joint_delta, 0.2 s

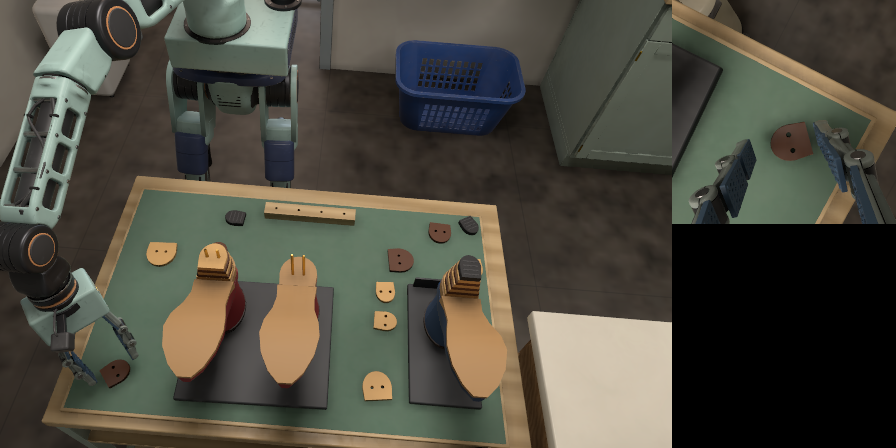R joints 15 75 19 39 -8 59 -50, 762 -64 74, 18 16 -97, 67 -74 0, 62. Torso joints 413. Base. Camera 1050 302 932, -58 0 -82, -6 100 5

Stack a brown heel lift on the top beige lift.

R499514499490500497497500 B500500500
